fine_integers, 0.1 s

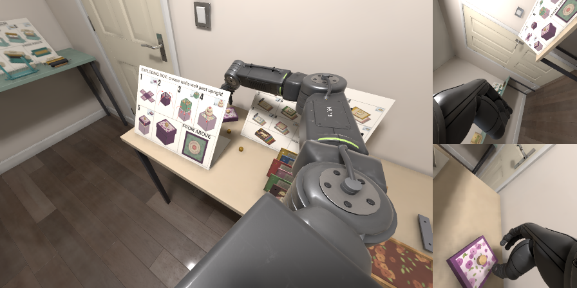R 579 -552 99, -7 -20 -98, 94 -33 0, 35, tips 13 15 104, 20 63 105, 5 63 105, -8 33 56, -18 33 50. L 408 405 202, 55 1 -84, -70 55 -45, 0, tips 18 -36 68, 15 -37 103, 5 -36 63, -9 -34 56, -18 -32 50. Base. Head -42 48. Camera 111 -53 536, 50 -45 -74, -67 -74 0
57863,-55168,9937,24543,17427,-2593,3478,1262,1549,10448,2009,6277,10524,526,6296,10505,-844,3336,5561,-1832,3332,5023,40844,40534,20244,-12436,22908,-3574,0,1792,-3648,6762,1541,-3698,10346,501,-3646,6275,-862,-3365,5566,-1828,-3220,5021,0,0,0,-7316,8369

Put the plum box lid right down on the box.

57747,-55196,8159,24537,17423,-2599,3427,1238,1509,10462,1928,6237,10540,523,6300,10501,-847,3329,5558,-1813,3334,5030,40882,40525,20222,-12436,22908,-3577,0,1795,-3708,6767,1523,-3829,10357,500,-3644,6266,-863,-3332,5627,-1815,-3220,5014,17,3,5,-7313,8370
